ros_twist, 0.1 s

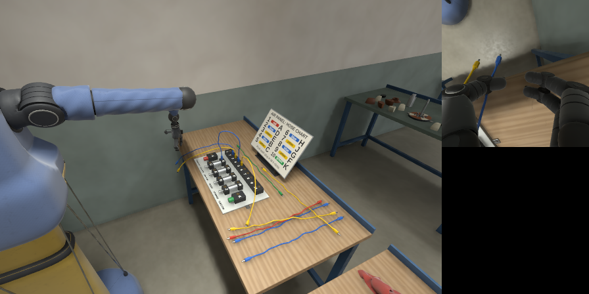R 528 -795 885, -1 1 -100, 91 -41 -1, 31, tips 0 -28 159, 15 26 160, -15 26 160. Base. Camera -889 -530 1847, 75 -33 -57, -42 -91 -2

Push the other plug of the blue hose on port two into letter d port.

twist: {linear: {x: 0.005, y: -0.004, z: 0.004}, angular: {x: 0.00, y: 0.00, z: 0.00}}
gripper: {position: 0.031}
thumb: {thumb_x: 0.000, thumb_y: 0.000, thumb_z: 0.000}
index: {index_x: 0.000, index_y: 0.000, index_z: 0.000}
middle: {middle_x: 0.000, middle_y: 0.000, middle_z: 0.000}
cmd_vel: {linear: {x: 0.000, y: 0.000}, angular: {z: 0.00}}
